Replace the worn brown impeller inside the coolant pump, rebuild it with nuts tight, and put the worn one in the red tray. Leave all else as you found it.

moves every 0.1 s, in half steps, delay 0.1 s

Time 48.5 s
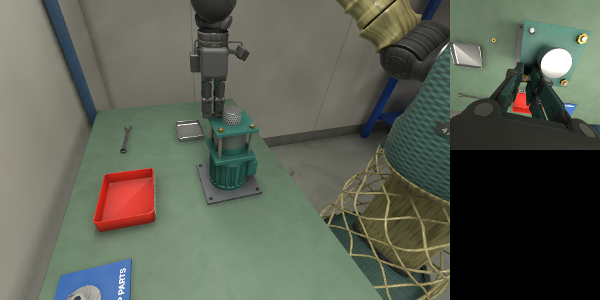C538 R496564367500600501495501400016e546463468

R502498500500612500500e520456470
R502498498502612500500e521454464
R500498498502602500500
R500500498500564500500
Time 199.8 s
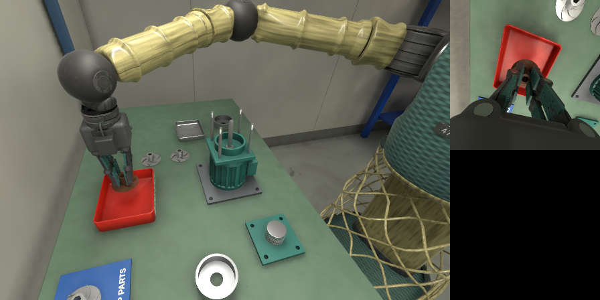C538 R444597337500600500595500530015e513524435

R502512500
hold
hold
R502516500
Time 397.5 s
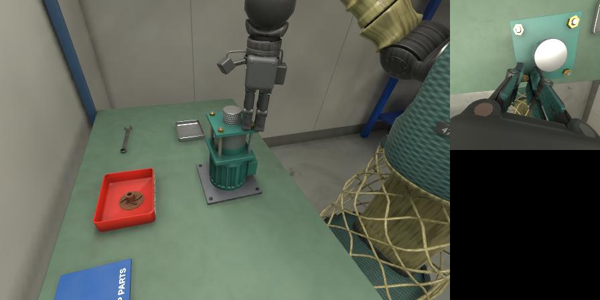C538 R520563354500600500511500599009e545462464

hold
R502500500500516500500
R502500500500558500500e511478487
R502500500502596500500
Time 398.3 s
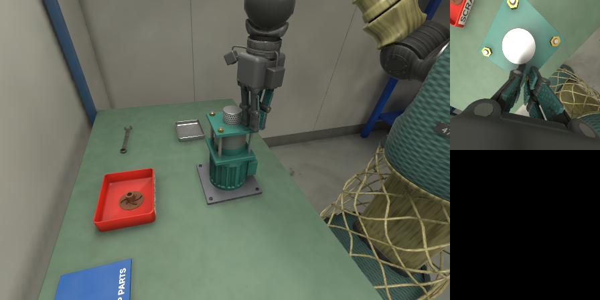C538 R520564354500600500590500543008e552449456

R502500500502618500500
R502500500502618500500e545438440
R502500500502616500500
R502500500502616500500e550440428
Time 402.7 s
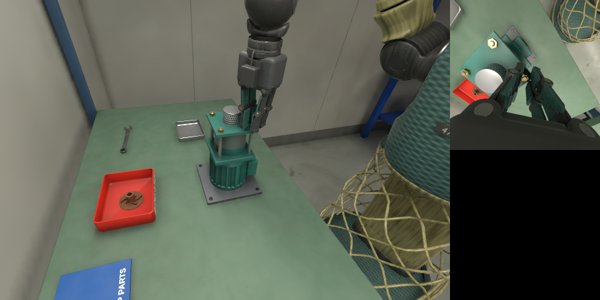C538 R520563354499600501589501454016e562436443

R500500500500390498500e455560562
R502500498500388500500
R500500498500398500500e464554545
R500500500500438500500
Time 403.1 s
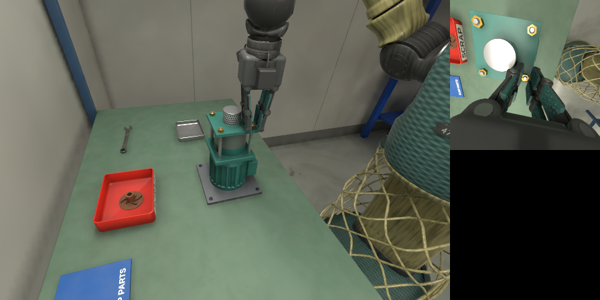C538 R520563354500600501595500532016e553448454

R502500500
hold
hold
R500500500500500500484
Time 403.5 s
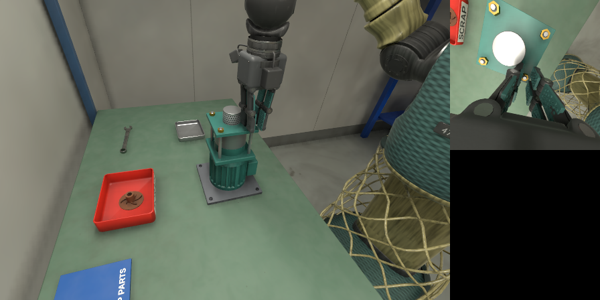C538 R521563354500600501591500541016e552449455

hold
hold
hold
R500500500500512500500
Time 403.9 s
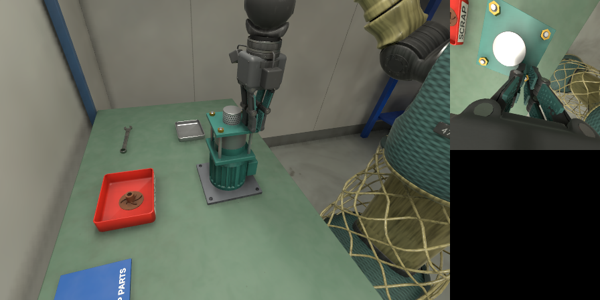C538 R520563354500600501591500541008e552449455

R500500500500550500500
R502500498500586500500e527458466
R502500498500604500500
R502500500502608500500
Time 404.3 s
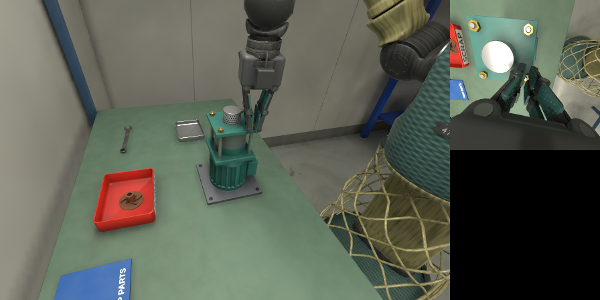C538 R520563354500600500599500488008e557441449

R502500500502608500500e543444436
R502500498502608500500
R502500500502608500500e548448428
R502500500502608500500
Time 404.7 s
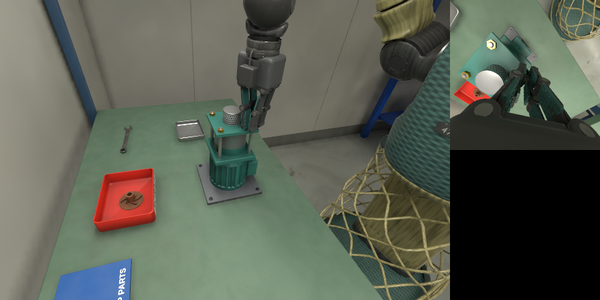C538 R520563354500600500559500420008e567430435

R502500500502606500500
R502500500502608500500e553460413
R502500498502606500500
R502500498502606500500
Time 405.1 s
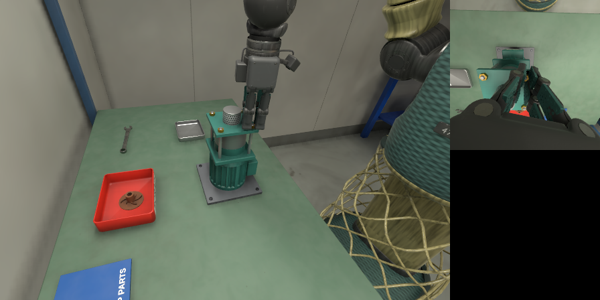C538 R520563355500600500484500401008e578421418

R502500500502608500500e550476407
R502500500502608500500
R500500500502606500500
R500500500502606500500e546492404
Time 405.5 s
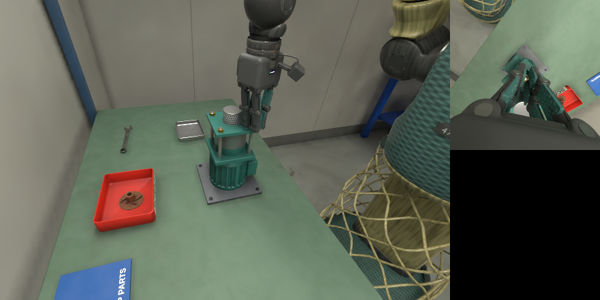C538 R520563355500600499418500443008e589417399

R500500498504608500500
R500500498502596500500e543502414
R500500498502558502500
hold
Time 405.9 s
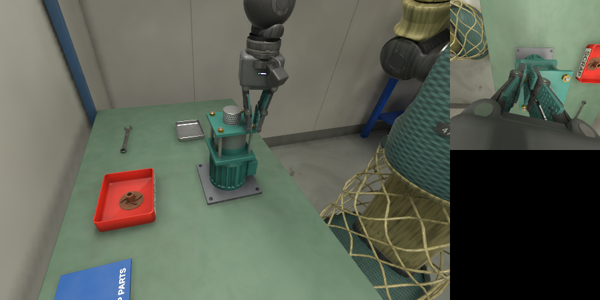C538 R520563355500600500400500504008e597417382

R500500500
hold
R500500500500500500510
hold
hold
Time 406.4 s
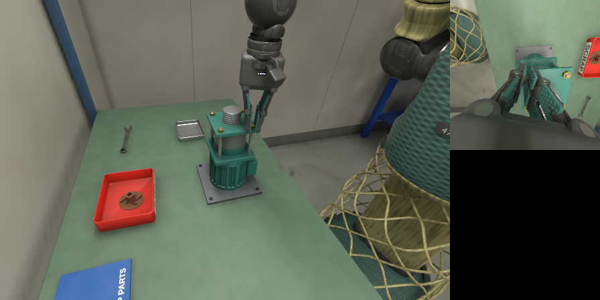C538 R520563355499600501400499505016e597417382

hold
R502494500
R500468500500496500500
R498438500500484500500
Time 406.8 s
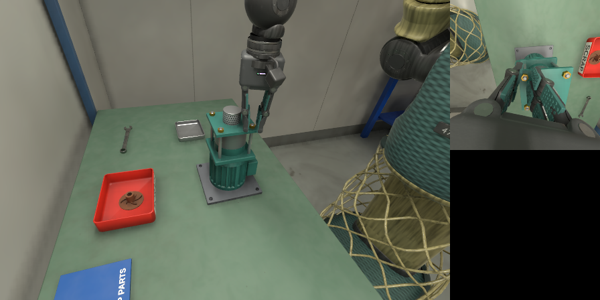C538 R520562355499600501400499505019e599416383

R489412507500460500500e524476568
R473402514500440498500e506478596
R446416527500432498500e477492602
R423442539500430500500e446508601
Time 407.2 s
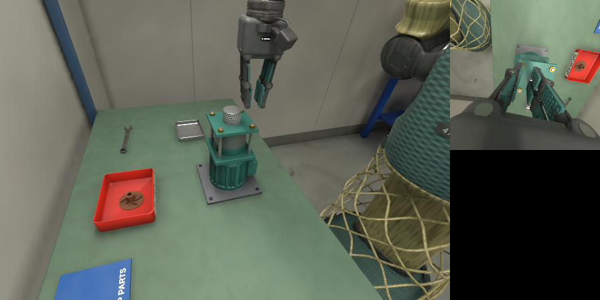C538 R516543357500600500404500473019e601412400

R402472546500430500500
R388492554500428500500
R384504558500428500500
R384508558500430500500e401556587
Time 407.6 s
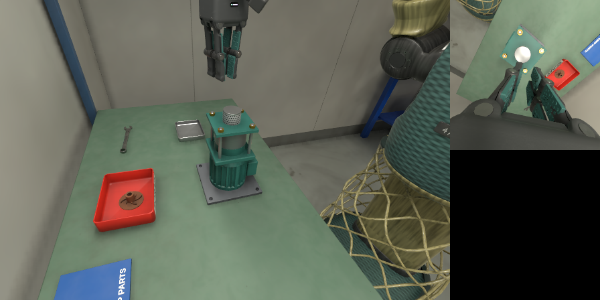C538 R495538367500600500431500428019e582419420

R386510556500430500500e404564580
R386516556500430502500e410570572
R386522556500428502500e413574564
R388526556500428502500e416578555
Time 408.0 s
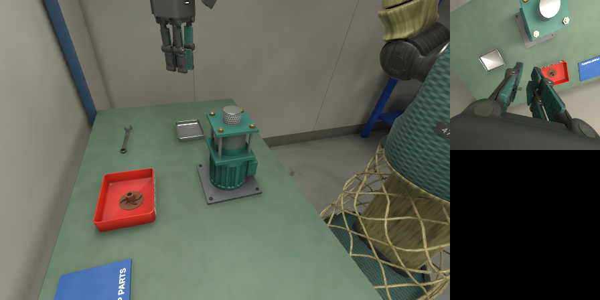C538 R470540380501600500476501403019e562434436

R390532553500430502500e420582547
R392540551500430502500
R396550549500430502500
R402558546500430502500
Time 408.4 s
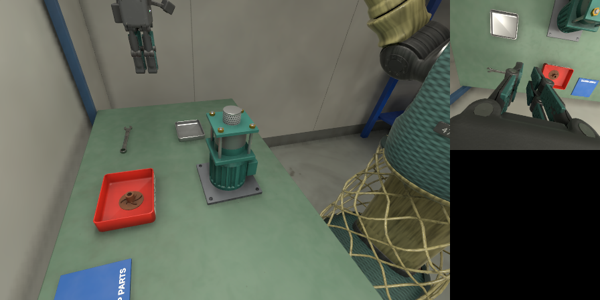C538 R446547391501600501529500404019e545453445

R409566544500428502500
R419572539500428502500
R432580532498430502500e447590511
R444586523498430502500e455586510
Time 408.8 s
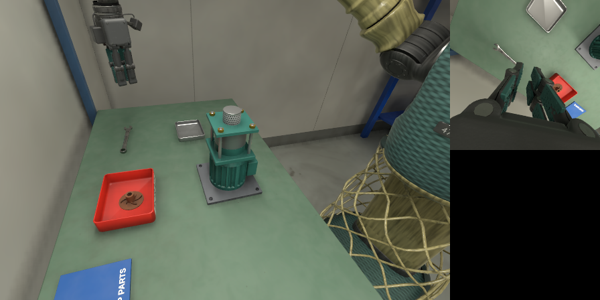C538 R428562401501600501573500432019e532472447

R454596520500430502500e458584506
R461602515500430502500
R473608510498428502500
R482602504498430502500
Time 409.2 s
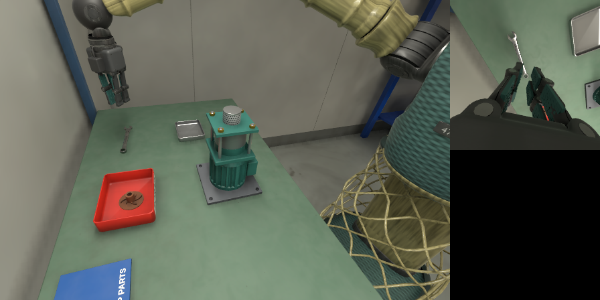C538 R418583406501600501597499478019e523490447

R494586499500436502500
R498564496500446502500
R502532496498468502500
R502508498
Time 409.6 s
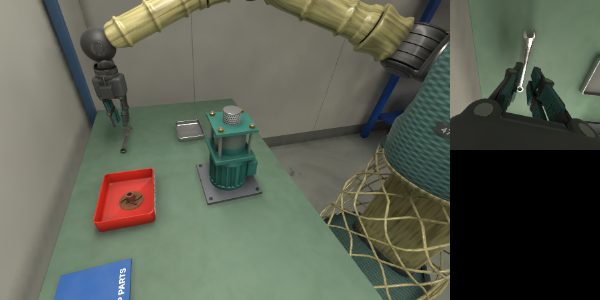C538 R416599406501600501598499521019e520498447

hold
hold
hold
R502502498500500500509
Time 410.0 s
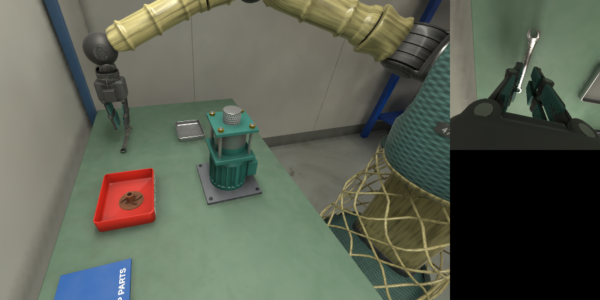C538 R416600406500600500597500523019e521498448

R501516494
R501530490
R501540488
R503540490e491522493
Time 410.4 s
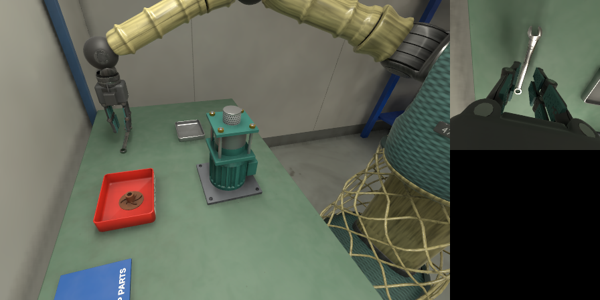C538 R416604405500600500597500523028e519501446

R503538492e492524495
R501538494500498500500e493522493
R502530496e494518495
R502522498e496514498
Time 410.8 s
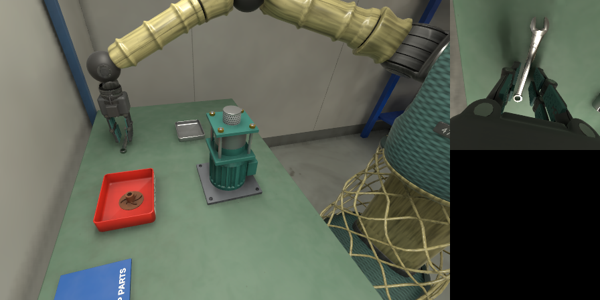C538 R416613403500600501597499524028e518506444

R502510500
hold
hold
R502504500500500500490
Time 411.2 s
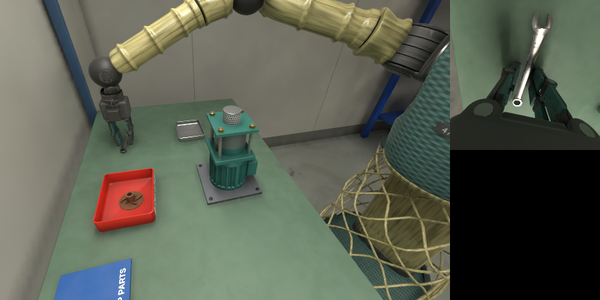C538 R417614403500600501597500524027e518506445

R502504500500500500490
R500504500500500500476
hold
hold
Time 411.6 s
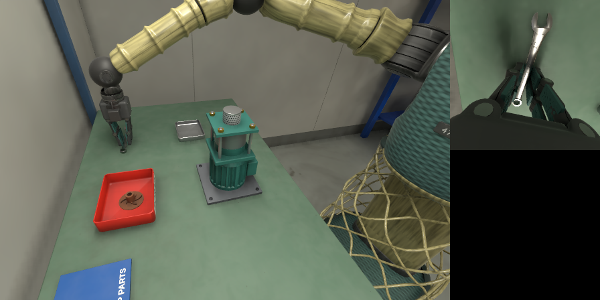C538 R417615403500600501597500524013e518506445

hold
hold
hold
R500476498
R500442498500504500500
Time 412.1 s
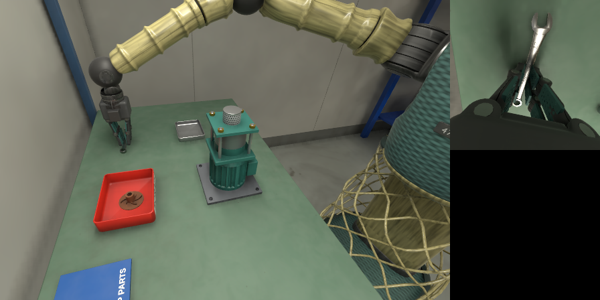C538 R416614403500600501597500524013e518505445

R504404498500520500500
R508380497500540500500e521436508
R516372495502554498500e527428508
R523376492502560498500
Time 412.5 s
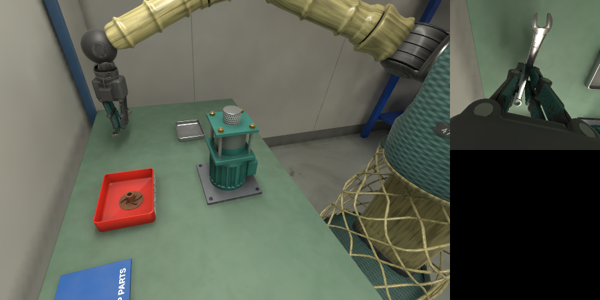C538 R418591403500600501600500498013e522492447

R533382487500564500500
R547388482500564500500
R560396479502564498500
R572408476502564498500e551416510
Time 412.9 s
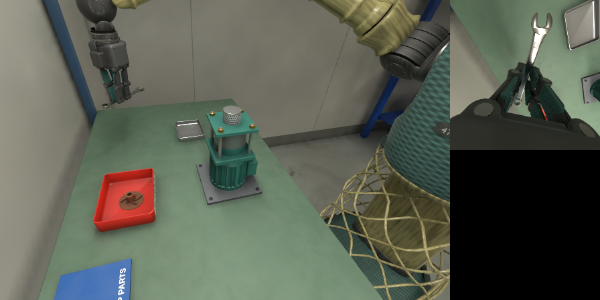C538 R427567400499600501588501452013e532473448

R582422473500564498500e555418511
R592434470500564498500e561416505
R603446465500564498500e566414498
R611458463502564498500e570416492
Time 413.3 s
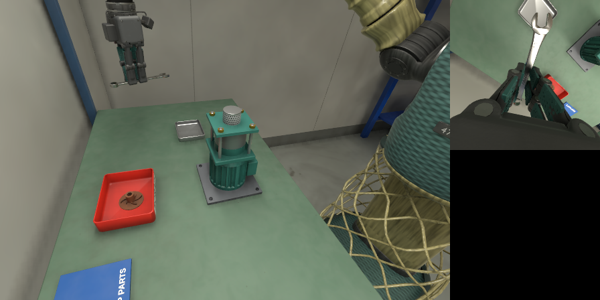C538 R446553394499600500557501418013e545455450

R617468460502564498500
R621480460500564498500
R619490462500564498500
R615498464500564498500e571430460
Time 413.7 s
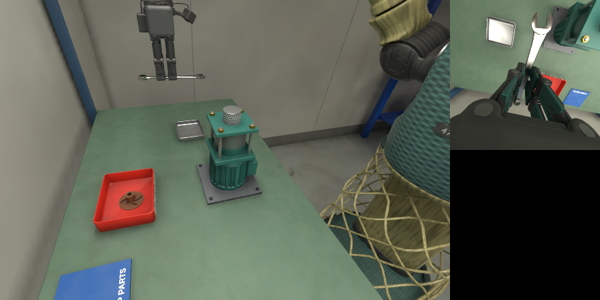C538 R471548386499600501512501401013e561437445

R598510468500564498500e556444453
R574526476500562498500e540458446
R541546487500546498500e510482453
R516560495500526498500e485504465
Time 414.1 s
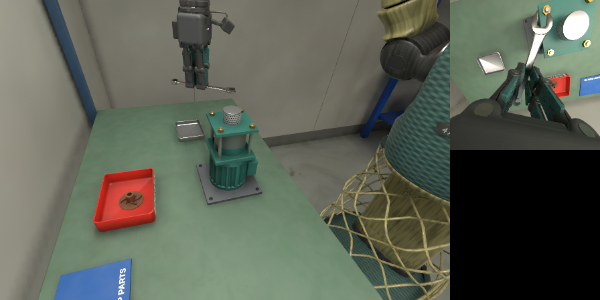C538 R487554381499600501471500404013e570428435

R504556500500512498500e476512480
R502540500e481512490
R502518498e490506495
Re498502498
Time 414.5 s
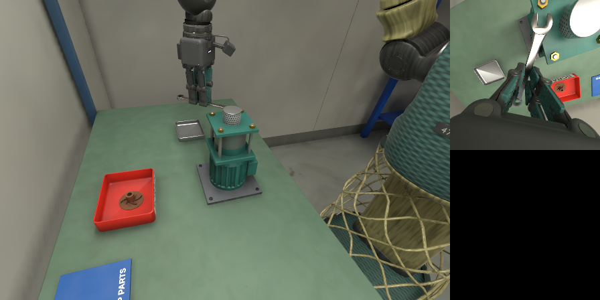C538 R487563381500600501466501406013e566430432

hold
hold
R510500501
R518502498
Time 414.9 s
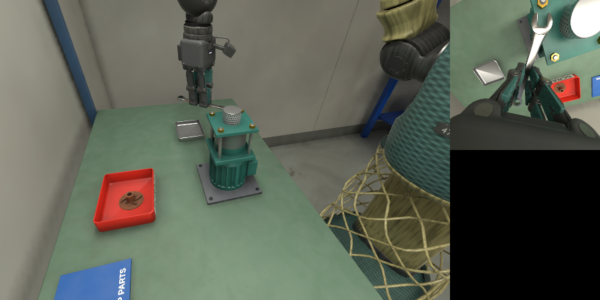C538 R488563381500600501466501406013e566430432

R518502494500496500500
R513500493500494500500
R514500501500502500500
R513498509500512500500
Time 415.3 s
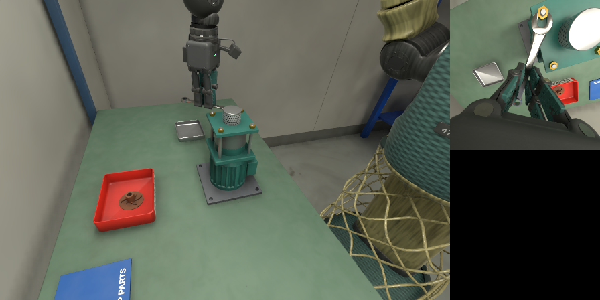C538 R491563380500600501467500406013e568429432

R510498505500506500500
R506498498500496500500
R502500496
hold
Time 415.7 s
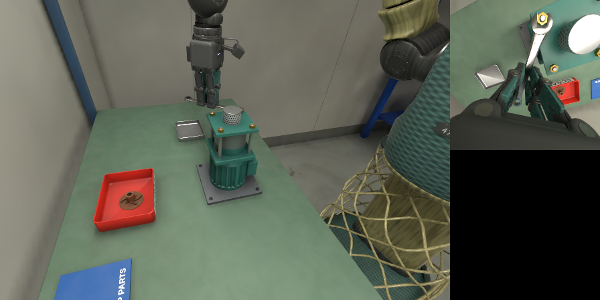C538 R492563381500600501466500406013e569428431

hold
hold
R507498509500514500500
R512498521500530500500e515488493
R514498525500536500500e519486490
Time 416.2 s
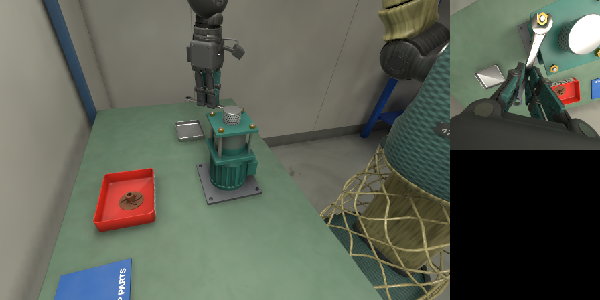C538 R493563382500600500459500409013e571427431

R516498525502536498500e519486486
R518498525502536498500e521486484
R520498522502538498500e522484480
R522498522502538498500e522486478
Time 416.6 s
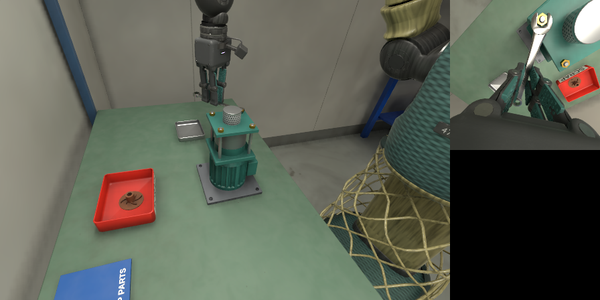C538 R496563388499600500436500423013e575423428

R524498520502538498500e522484478
R524498518502538498500
R526498518502538498500
R527498516502538498500
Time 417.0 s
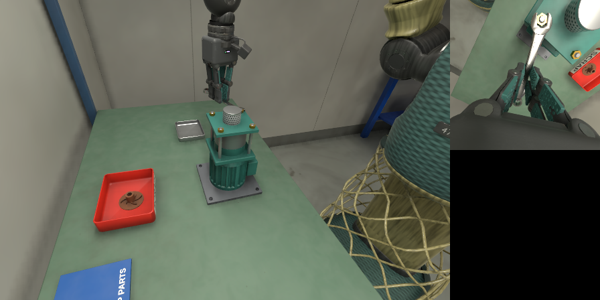C538 R501563392499600500418500443013e580420424

R529498514502538498500
R531498511502538498500
R531498509500540498500
R533498507500540498500e526488474
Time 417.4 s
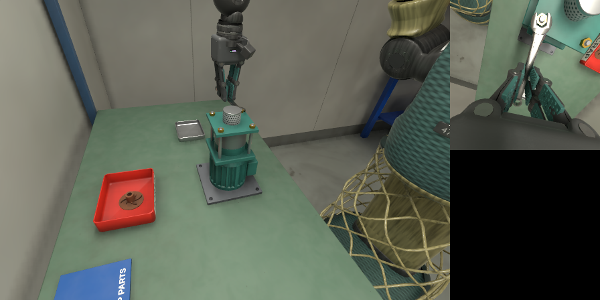C538 R506563395499600500406499467013e586417418

R531498505502538498500e524490474
R520498502502524498500e514494481
Re505496490
R506498499500506498500
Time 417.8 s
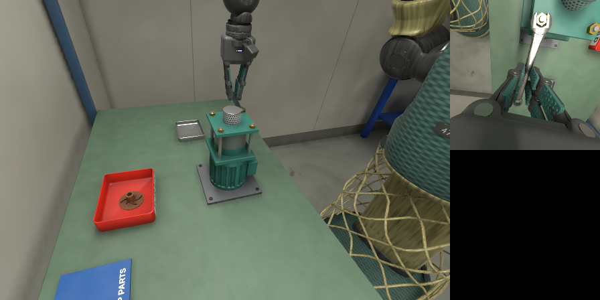C538 R510563396499600501401499485013e589416415

hold
R504498500500504498500
R500498498500498498500
R496498498500494498500
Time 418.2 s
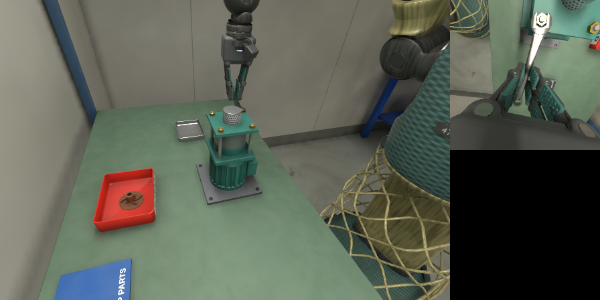C538 R510563396499600501401500485013e589416415

R494498502500494498500
R493500509
R492498519
R486496521500496502500
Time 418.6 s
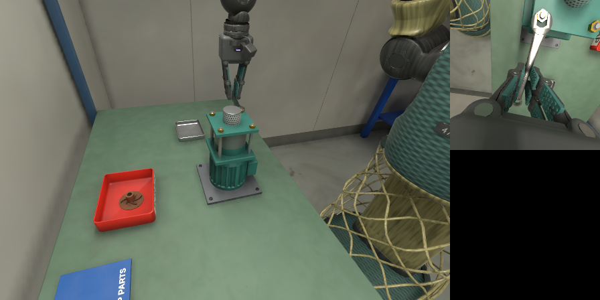C538 R509563398501600501401501483013e587416417

R468496505500470502500
R448498484500444500500
R441500469500432500500
R442500461500430500500e450532544
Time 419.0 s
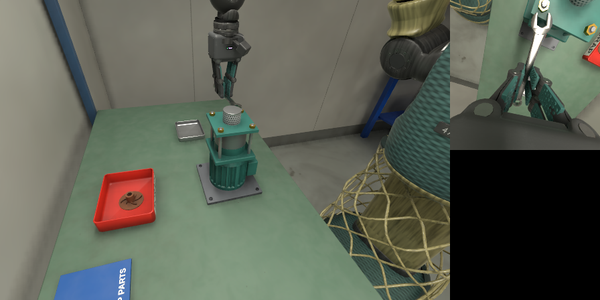C538 R499563396500600501413501450013e580420424

R452498454500432500500e449534542
R458498449498432500500e453532534
R465500445498430500500e456530526
R473500444498434502500e460530521
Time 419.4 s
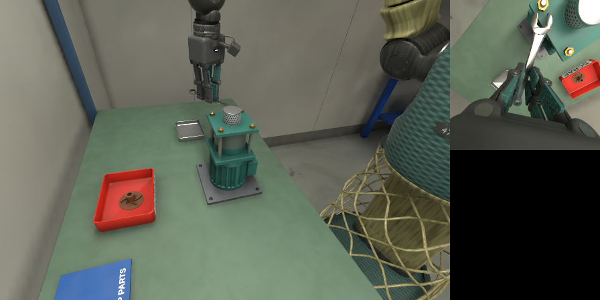C538 R490563386501600501449501414013e569427431

R485498463498460502500
hold
hold
R502498500500500500500
